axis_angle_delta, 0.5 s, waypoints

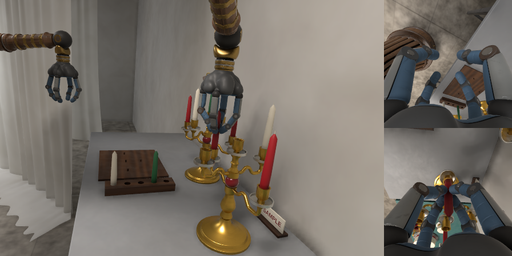R 676 -477 298, 0 -1 -100, 42 -91 1, 14, tips 0 -16 178, 17 0 178, 0 18 178, -16 0 178. L 471 359 259, 0 0 -100, 66 75 0, 59, tips 0 40 179, 39 0 179, 0 -39 179, -39 0 179. Camera 93 -936 468, 69 68 -24, 71 -69 11

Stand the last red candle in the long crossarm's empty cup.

right position: 0.0 0.0 3.4; rotation: 0.94 0.34 -0.01 0.7; gripper: 2.4; thumb: 0.0 -0.8 0.0; index: 0.7 0.0 0.0; middle: 0.0 0.7 0.0; ring: -0.7 0.0 0.0
left position: 0.0 0.0 0.0; rotation: -0.98 -0.18 -0.12 0.1; gripper: 5.9; thumb: 0.0 0.1 0.0; index: 0.0 0.0 0.0; middle: 0.0 0.0 0.0; ring: 0.0 0.0 0.0
